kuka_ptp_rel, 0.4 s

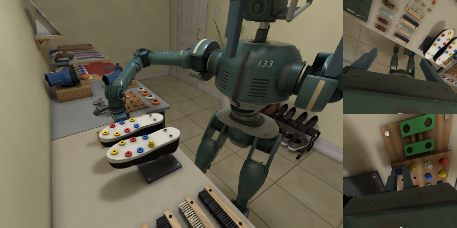R joints 82 73 -99 101 -95 75 45, 420 -396 36, 0 0 -100, -27 -96 0, 15. L joints 148 15 -130 59 -34 105 -148, 471 151 481, 0 0 -100, 0 -100 0, 110. Torso joints 368. Base. Camera 728 203 527, -63 -58 -52, -68 74 1

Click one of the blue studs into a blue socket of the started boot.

R: PTP_REL {A1 9.59, A2 1.55, A3 2.25, A4 3.07, A5 4.86, A6 10.67, A7 0.69}
R: GRIP(0.0)
